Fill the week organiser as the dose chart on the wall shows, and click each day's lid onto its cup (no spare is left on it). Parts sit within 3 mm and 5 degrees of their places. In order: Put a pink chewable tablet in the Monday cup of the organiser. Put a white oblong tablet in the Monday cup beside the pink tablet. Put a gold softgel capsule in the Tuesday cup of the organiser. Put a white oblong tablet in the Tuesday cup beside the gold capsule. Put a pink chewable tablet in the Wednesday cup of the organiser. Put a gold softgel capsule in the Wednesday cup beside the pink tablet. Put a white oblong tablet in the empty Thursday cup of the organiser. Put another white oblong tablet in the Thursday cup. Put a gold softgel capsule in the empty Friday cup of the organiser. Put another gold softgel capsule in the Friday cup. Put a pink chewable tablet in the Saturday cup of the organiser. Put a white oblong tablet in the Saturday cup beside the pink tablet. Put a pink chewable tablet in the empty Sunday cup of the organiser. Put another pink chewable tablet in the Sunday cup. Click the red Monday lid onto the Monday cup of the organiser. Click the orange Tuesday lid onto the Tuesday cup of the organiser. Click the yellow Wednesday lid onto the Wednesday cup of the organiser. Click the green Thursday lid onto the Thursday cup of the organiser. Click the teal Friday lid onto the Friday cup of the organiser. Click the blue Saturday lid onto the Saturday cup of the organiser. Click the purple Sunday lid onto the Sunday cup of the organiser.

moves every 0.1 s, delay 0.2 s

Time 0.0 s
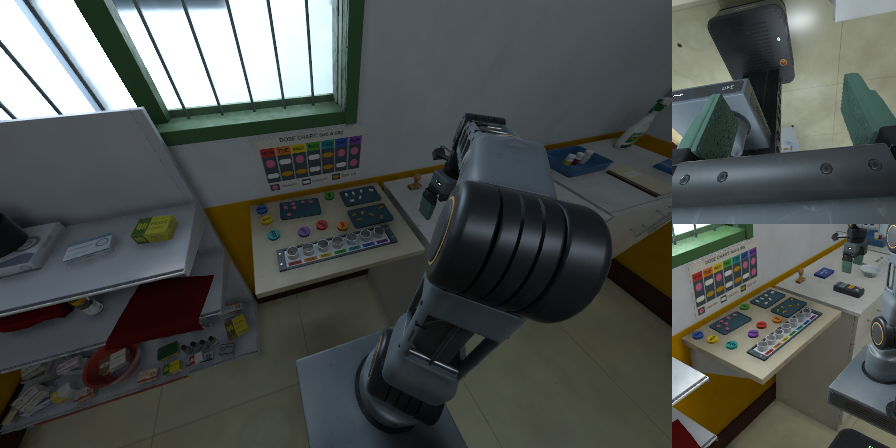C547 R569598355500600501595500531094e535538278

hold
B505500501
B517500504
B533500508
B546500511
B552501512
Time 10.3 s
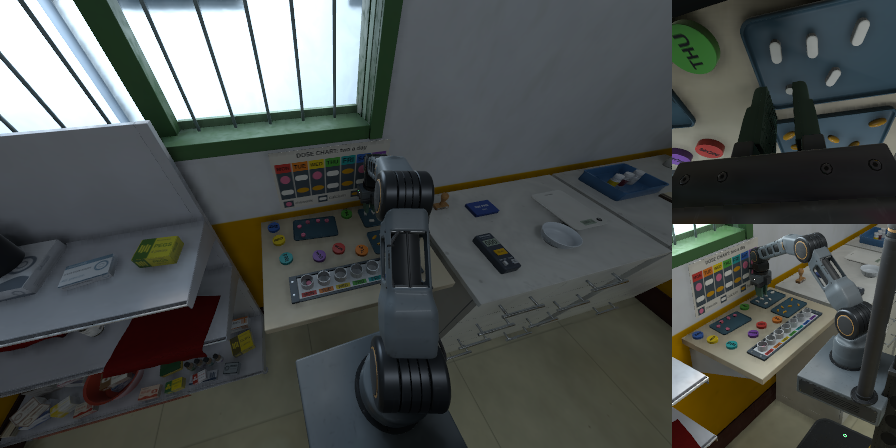C547 R535648414500600500597500524018e533571334

R501502504500499500500
hold
hold
R500508500
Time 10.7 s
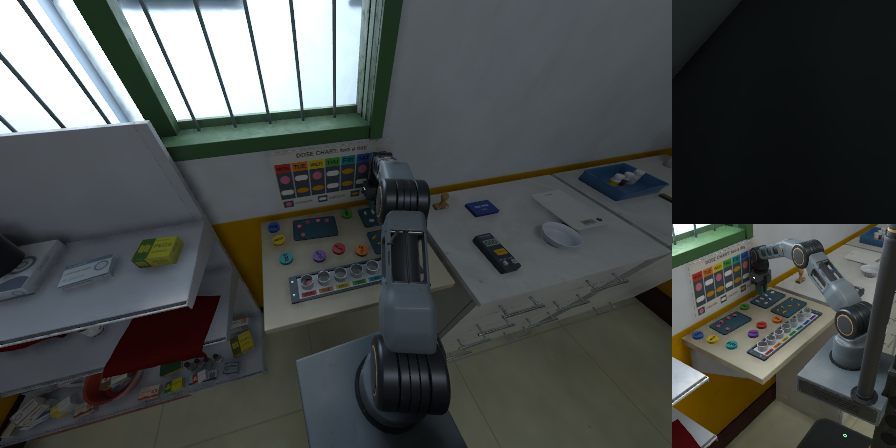C547 R539651419500600500597500525018e535577338

R501516500
R501518500
R500515499500500500497
R500510499
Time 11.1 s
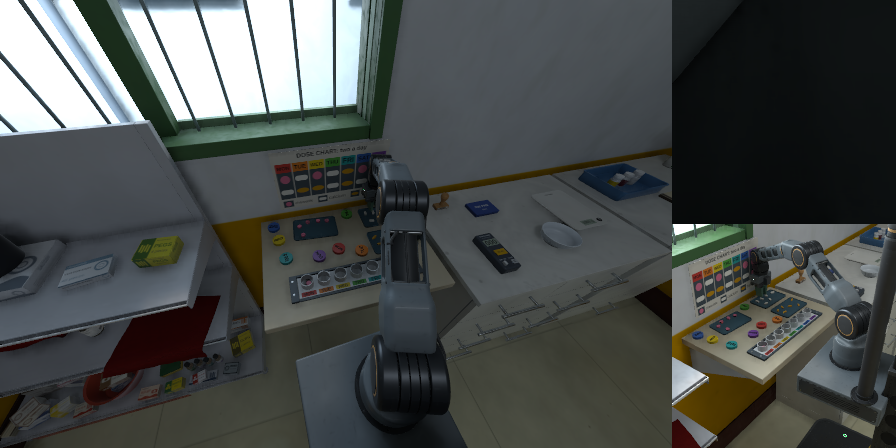C547 R539654420500600500597500525018e535579339

R500506500
R500503500500500500497
hold
R500500500500500500497
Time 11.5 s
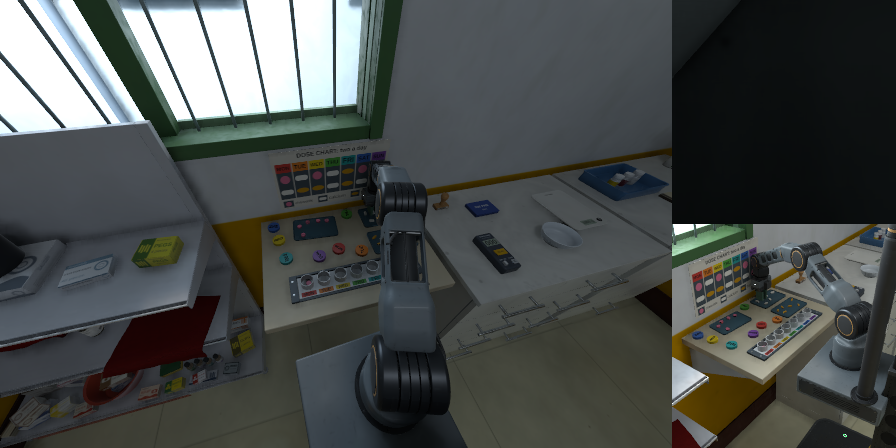C547 R539659419500600500597500525015e535580340

hold
R500500500500500500497
hold
hold
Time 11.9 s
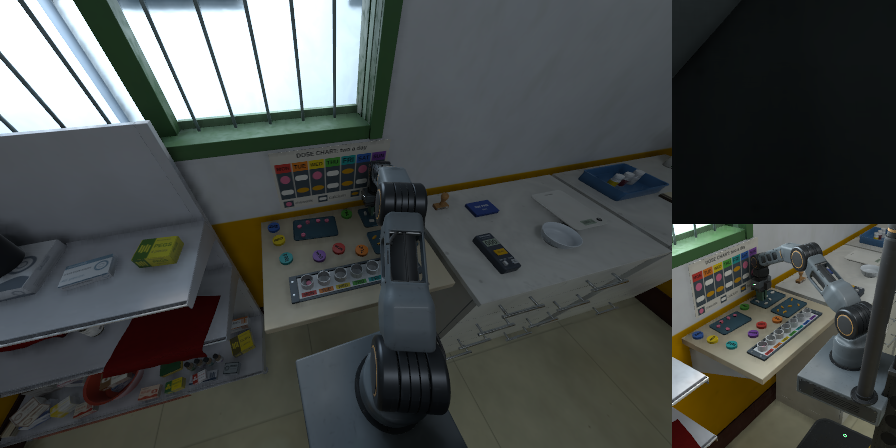C547 R539659419500600500597500525010e535580340

R500489500
R498478498
R490474488
R481479475
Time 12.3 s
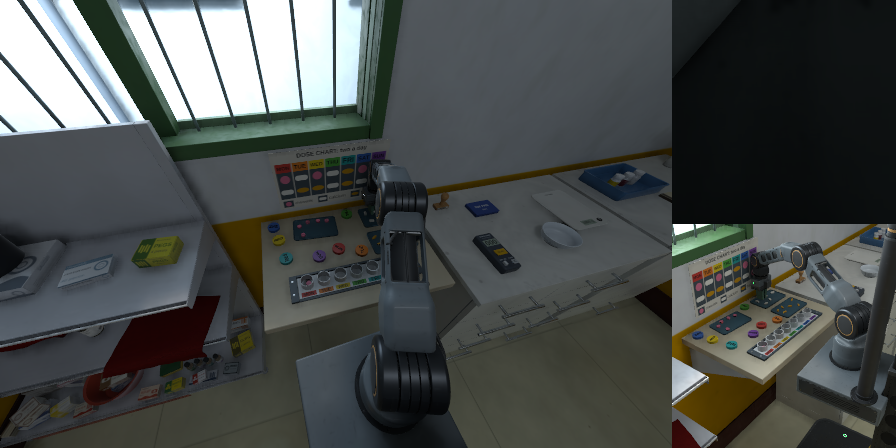C547 R539656419500600500597500525009e535580340

R471488463
R466496455
R463499452
R463499452
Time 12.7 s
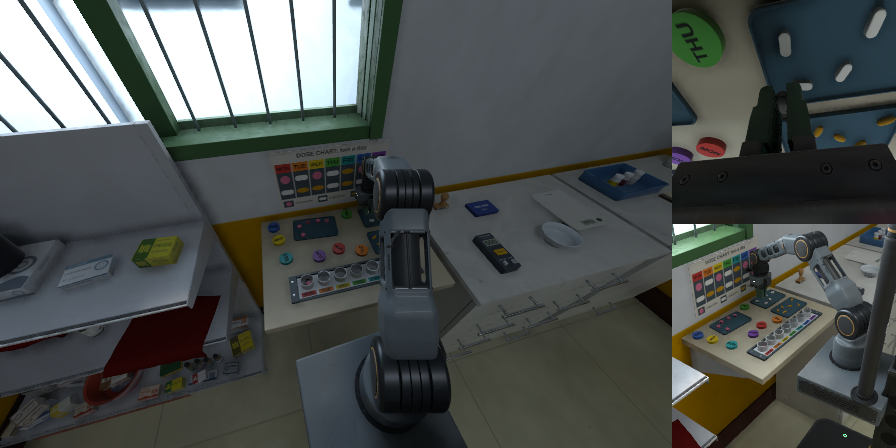C547 R529649407500600501597500525009e531567331

R464499452
R464500452
R463500452
R463500452
